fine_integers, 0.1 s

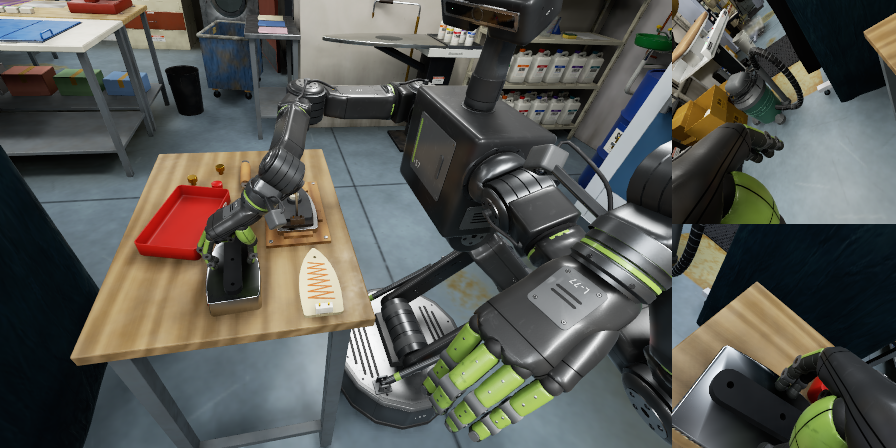R 545 117 909, 3 1 -100, 100 1 3, 54, tips 16 11 125, 24 80 126, 6 80 125, -10 41 65, -22 40 58. L 270 480 1099, 1 0 -100, -97 -26 -1, 96, tips 15 12 123, 21 -106 124, 4 -106 125, -13 -107 122, -28 -104 102. Base. Camera 462 596 1406, -20 -73 -65, -98 20 6
54478,11707,90858,22010,22191,385,5370,1607,1095,12473,2396,7955,12571,610,7974,12544,-987,4113,6524,-2197,3976,5839,26996,47959,109875,-24867,19114,-107,9600,1503,1199,12308,2111,-10567,12423,400,-10620,12530,-1255,-10690,12154,-2815,-10437,10222,0,0,0

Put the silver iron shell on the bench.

54530,11672,91542,21992,22164,407,5153,1606,1342,12469,2357,7991,12562,614,7967,12549,-987,4017,6588,-2181,3980,5862,27036,47962,109863,-24871,19117,-116,9600,1502,1196,12309,2111,-10564,12424,400,-10617,12530,-1256,-10692,12153,-2816,-10435,10223,-1,-2,-2
